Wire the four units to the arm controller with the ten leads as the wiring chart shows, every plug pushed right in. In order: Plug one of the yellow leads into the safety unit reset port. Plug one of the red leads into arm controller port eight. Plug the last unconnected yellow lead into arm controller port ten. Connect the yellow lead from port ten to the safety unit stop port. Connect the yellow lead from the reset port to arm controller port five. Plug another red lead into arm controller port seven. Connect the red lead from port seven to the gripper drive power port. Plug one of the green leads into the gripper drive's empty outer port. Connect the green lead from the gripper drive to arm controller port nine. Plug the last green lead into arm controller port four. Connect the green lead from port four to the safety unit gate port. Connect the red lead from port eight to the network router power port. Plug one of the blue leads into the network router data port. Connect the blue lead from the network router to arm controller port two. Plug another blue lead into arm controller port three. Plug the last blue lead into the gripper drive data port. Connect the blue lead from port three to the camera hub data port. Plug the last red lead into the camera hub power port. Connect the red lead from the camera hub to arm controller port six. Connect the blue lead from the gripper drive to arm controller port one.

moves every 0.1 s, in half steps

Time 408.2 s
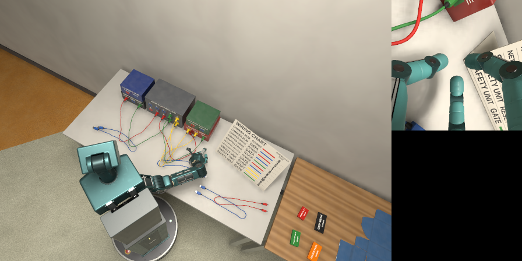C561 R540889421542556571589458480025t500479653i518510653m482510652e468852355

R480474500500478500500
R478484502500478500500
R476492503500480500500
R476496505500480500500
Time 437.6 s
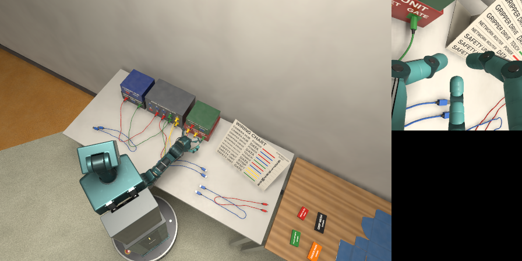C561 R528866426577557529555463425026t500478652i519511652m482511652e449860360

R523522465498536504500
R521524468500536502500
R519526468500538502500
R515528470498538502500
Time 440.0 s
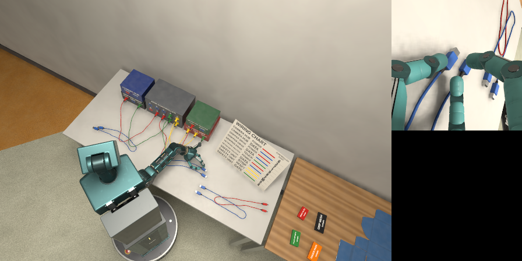C561 R537899401569556453474459413026t500478652i519511652m482511652e447859365

R518522484500496500500
R510522492
R506522496
R504514498
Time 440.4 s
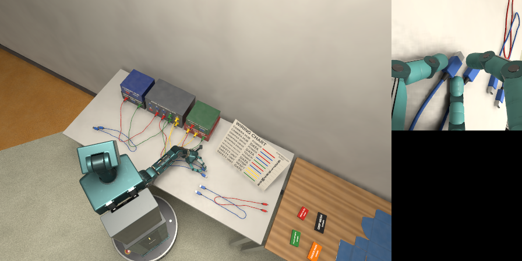C561 R539903400569556454475459412026t500479652i519511652m481511652e448859364

hold
Rm499500500
hold
Rt500502500i498499500m502499500
Rt500504500i496497500m503498500
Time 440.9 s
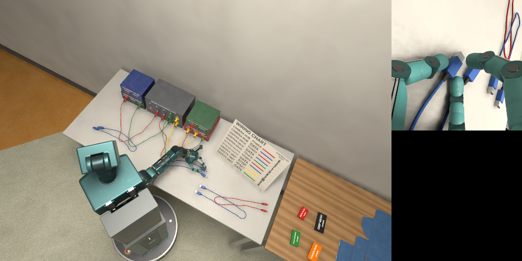C561 R539903400569556454476458412025t500480652i518511653m482510652e448859364

hold
Rt500504500i495497500m504498500
R504506500t500503500m504498500
R504508500t500499500i499500500m502499500
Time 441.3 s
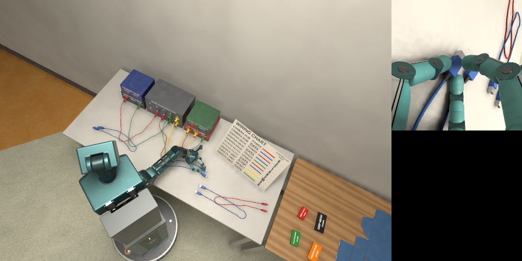C561 R539904399569556454476458412017t500484653i513508653m484509653e448859364

Rt500505498i494496497m506496497
R502508500t500510496i488493494m512493494
Rt500513494i485491491m516491491
hold
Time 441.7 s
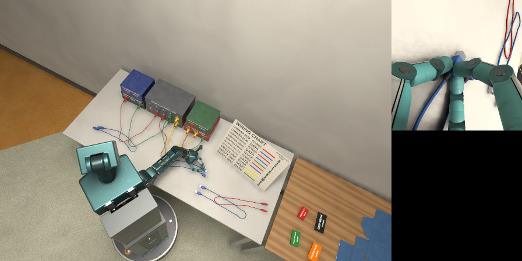C561 R539904399569556454476458413006t500485652i502501646m485508652e448859364

R502504500i495497497
R502494502
R500482502
R498474504
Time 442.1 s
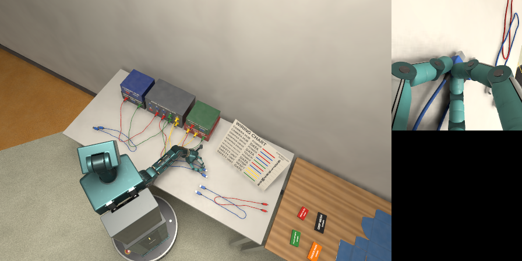C561 R539901400569556454476458412005t500485652i501501646m485508652e448859364

R494474502500502500500t500508497i502501501m511494495
R494474502
R496476502
R498486502t500506497i503502502m508495496
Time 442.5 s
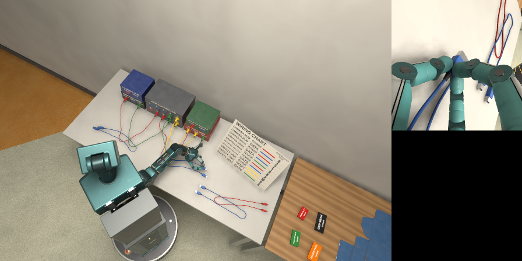C561 R538896400569556454475458413007t500485652i503502647m485508652e448859364

Rt500504498i504503503m506496497
R500498502
Ri503502502
Rm506497498
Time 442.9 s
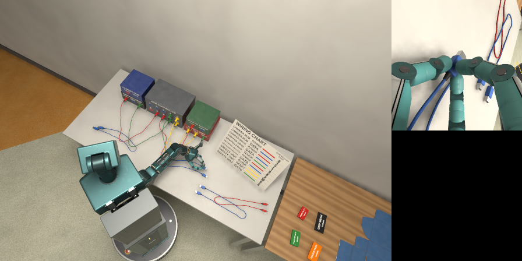C561 R538896400569556454475458413010t500484652i507504650m485509652e448859365

hold
R500498500502498500500
R498496500504492500500
R496490498504484502500t500504498
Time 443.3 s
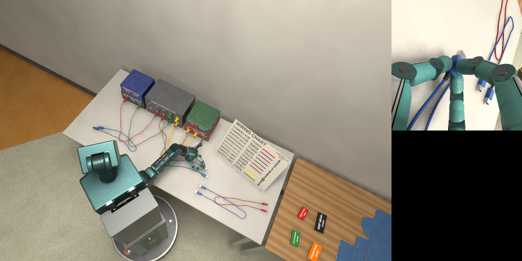C561 R538895401570557458479460411011t500485652i507504650m485509653e447859364

R496482494504476502500
R500472496502472500500
R504468498500468500500
R506466506498464498500
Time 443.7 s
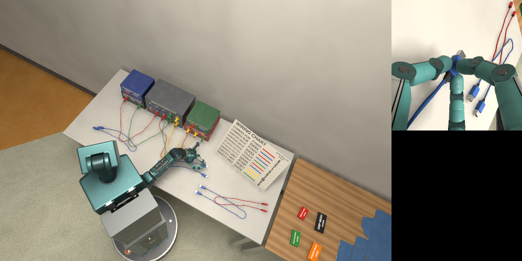C561 R538889401578558475499461408011t500484652i507504650m485509653e444862358

R506468512496464496500
R506470520498466494500
R502474522500466496500
R501476524500464496500
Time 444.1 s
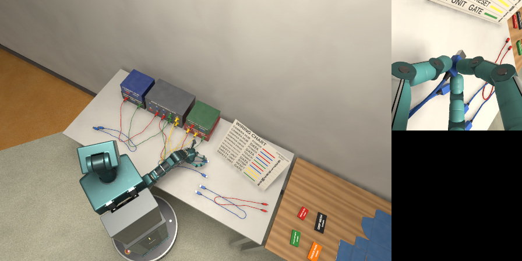C561 R539883406584555496522459411011t500484652i507504650m485509653e444862355

R501480524500464496500
R501482524500464496500
R503482524500464498500
R503482524500464500500
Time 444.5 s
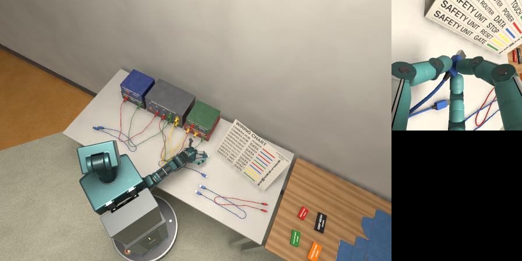C561 R539879412583553519545459421011t500484652i507504650m485509653e446862354

R501480524500464500500
R498478522502464500500
R494476522502464500500
R491470524500464502500
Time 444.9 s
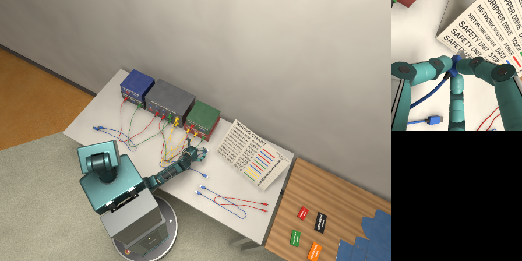C561 R539874417576552539562459433011t500484652i507504650m485509653e451860354

R487466526498464502500
R481466528498464502500
R473466533498464500500m506496497
R465468537498464500500
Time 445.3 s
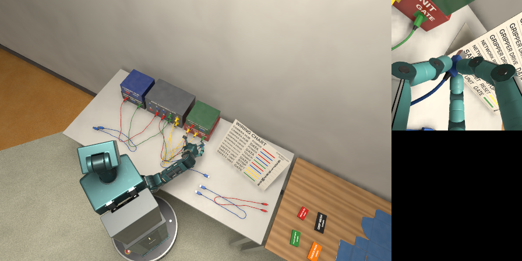C561 R534867423562553557578459453011t500484652i507504650m485509653e458857357

R459472539498464502500
R461484541498466502500
R471500543498468500500t500505498i499500499m507496496
R485516540500474498500t500504499i501500500m506496497
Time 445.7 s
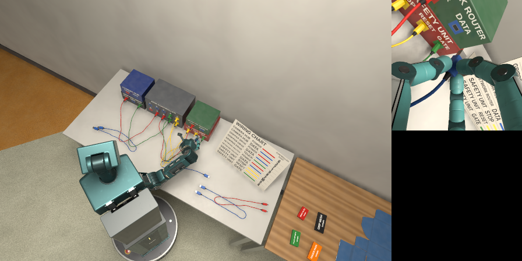C561 R525864433546554570588459475011t500484652i507504650m485509653e462854360

R499528536500484500500
R511536534500492500500m505496497
R517540532
R517536532
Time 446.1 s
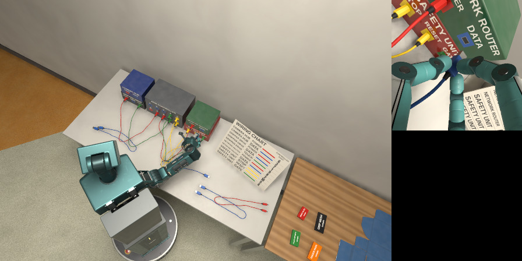C561 R527872441540554574589458482011t500484653i508505650m486508652e465852364

R517526530t500506497i499499499m506496497
R512516522t500507497i497499499m507495497
Rt500506497i499499499m506495497
R500502500t500504498i501501501m505496498
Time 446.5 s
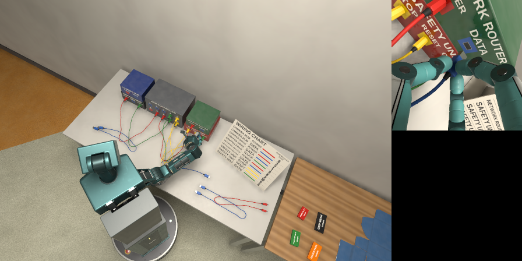C561 R529875445540554574589458482010t500484653i506504649m485508652e467850366

Rm505496497
Rm505496497
Rm505496497
R504500506498498502500t500507497i497498498m508494496
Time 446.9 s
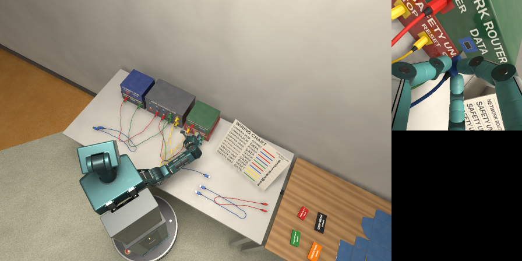C561 R529875445540554574589458482011t500484653i508505650m485508652e466850366

R508498516496498506500t500509496i494497497m511493495
R510498522496498508500t500510496m511493495
R510498520496498506500i496498498m511493495
R508498516m511493494
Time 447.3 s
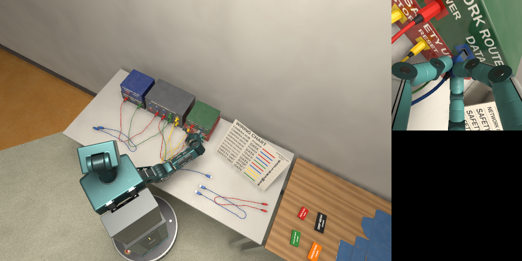C561 R532875449537558573591462485006t500485653i503502647m486508652e471846370

R506498512
R506500510
R506498512t500509496m510493494
R508500514t500510495i498499499m513491493
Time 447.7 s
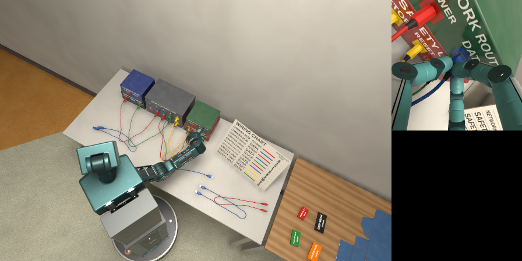C561 R532875451536558573591462485006t500485653i502501647m486508652e473844371

R508500516t500512493i496498497m515490491
R508500518t500514492i494496495m517489489
R510500520t500516491i492495494m520487487
R510500520t500518491i491495494m522486486
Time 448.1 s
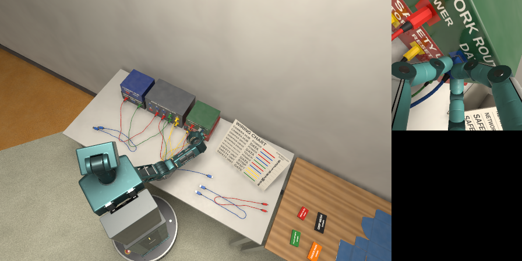C561 R533875453536559572591462485004t500485652i501501646m486508651e474842373

Rt500519490i491494493m523486485
Rm522485485
Rm522485485
Rm522485485
R504500510t500522487i487492490m527483481
R502500506t500523487i486492489m528482480
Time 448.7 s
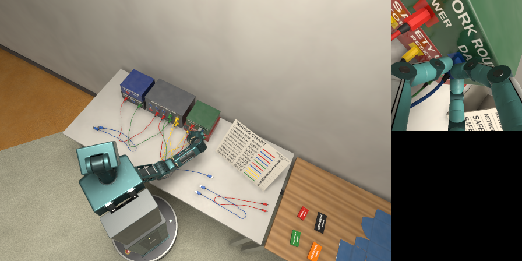C561 R534875453536559572591462485004t500485652i501500646m486508651e474842373

R502500504t500512494i493496495m515490491
Rt500499500i501500500m500500501
Rm499500500
Rt500498500i502501500m499501500
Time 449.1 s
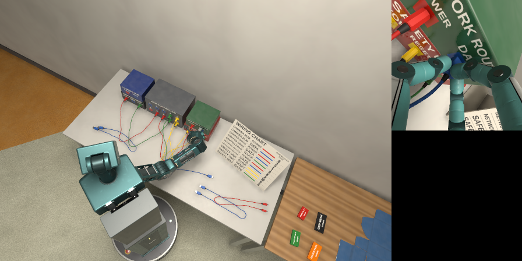C561 R534875453537558573591462485007t500483652i501500645m485509652e474842373

Ri503502500m499501499
Rt500498499m499501499
Rt500498500i502501501
R498500498t500499500m499501500
R496496496i502501501
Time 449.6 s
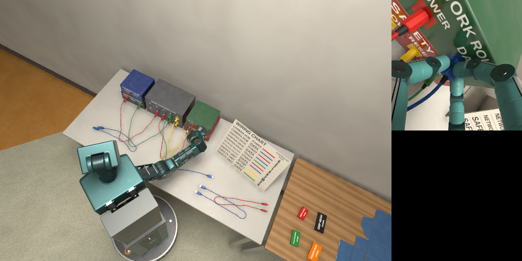C561 R534875454537558573591462485012t500481652i504502646m483510651e474842373

R494490490
R487480474502500498500
R477470454508500492500
R471470447510500490500t500499500i506503502
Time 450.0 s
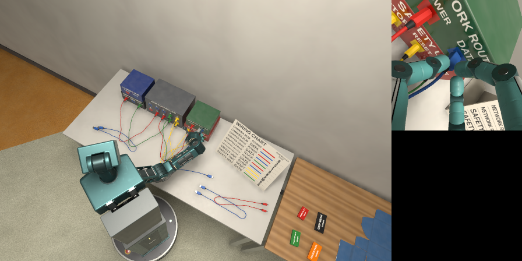C561 R531871448538555574590460484013t500481652i505503646m482510652e470847369

R475476457510500492500i509505504
R485484474506500494500t500498501i510506505m500500501
Ri508505504
R500500500
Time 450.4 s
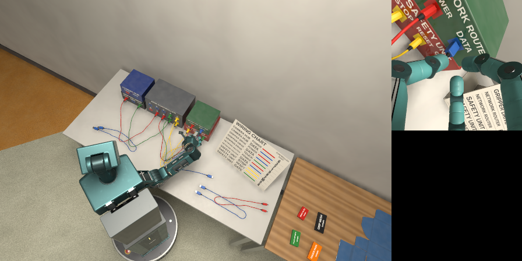C561 R527867442541550576588457482022t500479653i515509651m482510652e465852364

Ri503502501
hold
R498494494500504500500t500499500i502501501m499501500
R498486486500512502500
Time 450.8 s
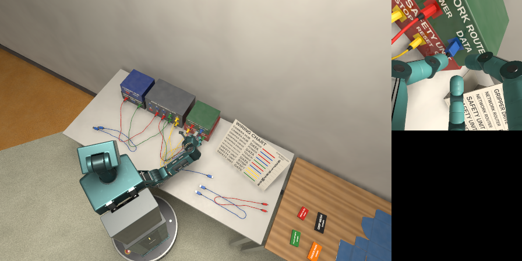C561 R527867441541550576588457481024t500479653i518510652m482510653e465852364

R501480474502520504500
R505478460502526504500
R509482446502532504500
R515490436500536504500
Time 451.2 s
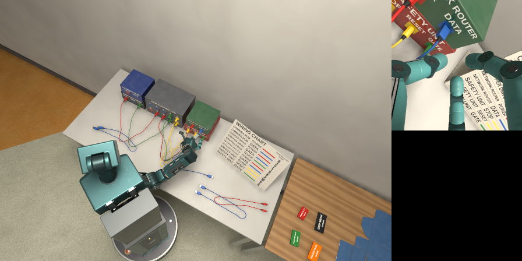C561 R529863433553551567584460464026t500478653i518511653m481511653e461855360

R518500430500536504500
R520508426500536504500
R516514430500536504500
R513520438500538502500
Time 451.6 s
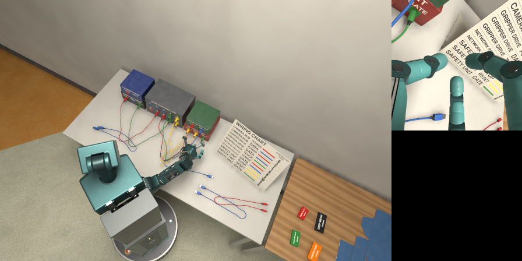C561 R533863419566553553574462445026t500478653i518511653m481511653e454859354

R509524448500538502500
R505528456500538502500
R503532462500538502500
R503534466500536502500
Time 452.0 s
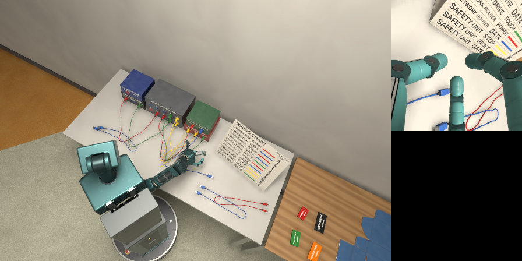C561 R535870406578554530554464424026t500478653i518511653m481511653e446862351

R501536468500536502500
R499538472498536502500
R499540474496538502500
R497542476496538502500
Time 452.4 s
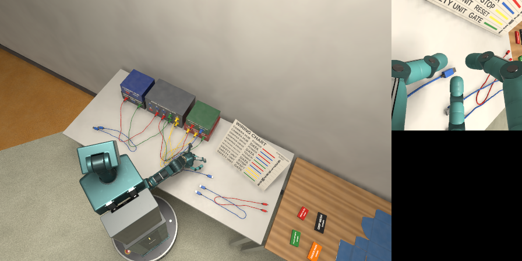C561 R536878399582556506532463413026t500478653i518511653m481511653e440864350

R498540480498536502500
R498540484500536502500
R500540490500536502500
R502540496498536502500
